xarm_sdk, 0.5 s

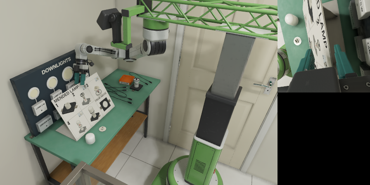R 772 202 275, -15 42 -90, 99 5 -14, 44. Base. Camera -165 960 961, 44 -71 -55, -84 -54 2
arm.set_servo_cartesian([771.6, 202.0, 274.5, -171.0, -24.8, 89.4])
arm.set_gripper_position(393)
base.move(0.0, 0.0, 0.0)

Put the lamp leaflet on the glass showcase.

arm.set_servo_cartesian([751.1, 219.2, 242.1, -165.0, -24.3, 86.9])
arm.set_gripper_position(240)
base.move(0.0, 0.1, 0.0)
